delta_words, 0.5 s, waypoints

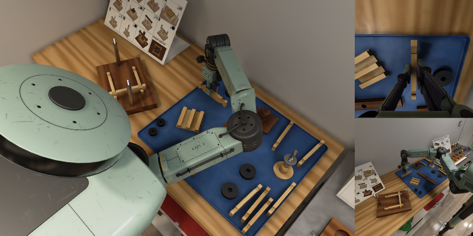R 157 989 837, 0 100 0, 71 -1 71, 11. Base. Camera 1046, 2 82 57, 100 -2 0

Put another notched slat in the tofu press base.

R left 90 up 40 away 20 ccw 15 close 11 B499500500
